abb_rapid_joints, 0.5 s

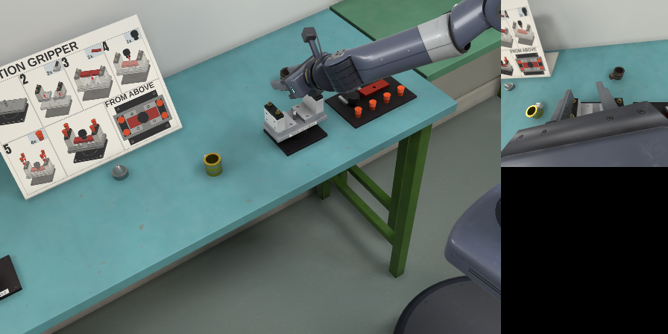R joints -29 29 93 100 -25 88, 614 206 182, 84 0 -55, 7 -99 11, 46. Torso joints 471. Base. Camera -203 880 1030, 57 -38 -73, -63 -77 -9
MoveAbsJ [-29.2,29.2,92.8,100.5,-24.5,88.2], vmax, fine, tool0;
g_MoveTo 45.8;
Set_torso [471.4];
Set_base [0.0,0.0,0.0];

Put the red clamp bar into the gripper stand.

MoveAbsJ [-15.8,24.9,100.5,84.2,-1.7,81.2], vmax, fine, tool0;
Set_base [0.0,-0.1,0.0];
